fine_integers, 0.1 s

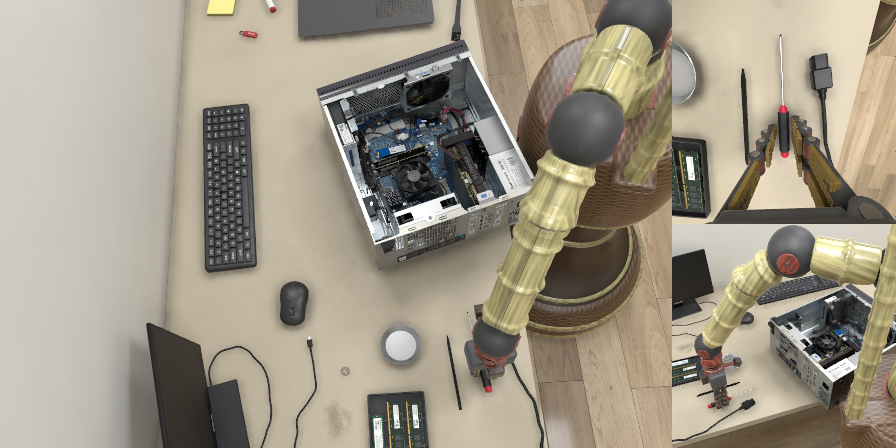R 206 588 23, 0 0 -100, -92 -39 0, 24. Camera 274 943 1541, 19 -38 -90, -97 -21 -12
20625,58798,2307,-26210,17305,-71,2370

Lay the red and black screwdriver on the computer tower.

20634,58809,2305,-26215,17291,-85,893
